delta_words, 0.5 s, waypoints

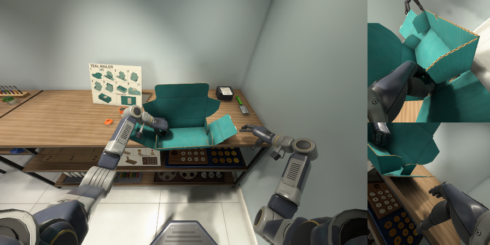R 350 538 416, -22 91 37, -44 -42 79, 96, tips 15 -10 124, 21 103 125, 4 103 125, -13 104 122, -28 103 103. L -127 578 488, 0 98 22, -99 2 -10, 0, tips 19 -41 123, 21 -54 124, 3 -49 124, -11 -45 121, -27 -48 109. Base. Head 0 45. Camera 596, 0 70 71, 100 0 0

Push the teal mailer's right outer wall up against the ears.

R left 115 up 29 near 13 tipaway 4 cw 15 tipleft 1t500500501i500500501r500500500 L left 3 down 18 away 2 tipnear 1 tipleft 1t501471485i499516493m502507496r500501500l500500500 B500500500
